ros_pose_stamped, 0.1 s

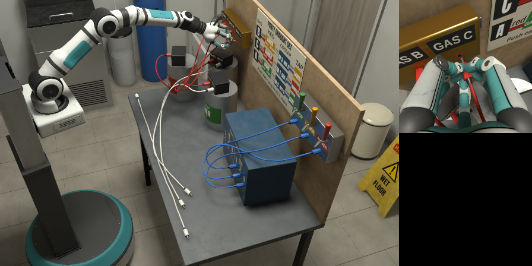R 949 -77 411, 79 -38 -49, -58 -17 -80, 13, tips 0 -12 142, 12 -4 142, 12 11 144, -12 11 143, -11 -4 141. Base. Camera -143 -1522 1452, 39 62 -68, 85 -53 0
pose: {position: {x: 0.9489, y: -0.0775, z: 0.4107}, orientation: {x: -0.600, y: 0.619, z: -0.475, w: 0.175}}
gripper: {position: 0.0135}
thumb: {thumb_x: 0.0000, thumb_y: -0.0115, thumb_z: 0.1418}
index: {index_x: 0.0122, index_y: -0.0038, index_z: 0.1422}
middle: {middle_x: 0.0120, middle_y: 0.0113, middle_z: 0.1435}
ring: {ring_x: -0.0121, ring_y: 0.0108, ring_z: 0.1432}
little: {little_x: -0.0112, little_y: -0.0037, little_z: 0.1414}
base: {forward: 0.0000, left: 0.0000, turn_left: 0.000}

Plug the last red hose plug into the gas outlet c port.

pose: {position: {x: 0.9534, y: -0.0773, z: 0.4101}, orientation: {x: -0.604, y: 0.626, z: -0.466, w: 0.163}}
gripper: {position: 0.0148}
thumb: {thumb_x: 0.0000, thumb_y: 0.0086, thumb_z: 0.1263}
index: {index_x: -0.0179, index_y: 0.0075, index_z: 0.1152}
middle: {middle_x: -0.0112, middle_y: -0.0156, middle_z: 0.1136}
ring: {ring_x: 0.0117, ring_y: -0.0153, ring_z: 0.1151}
little: {little_x: 0.0177, little_y: 0.0062, little_z: 0.1165}
base: {forward: 0.0001, left: -0.0001, turn_left: 0.000}
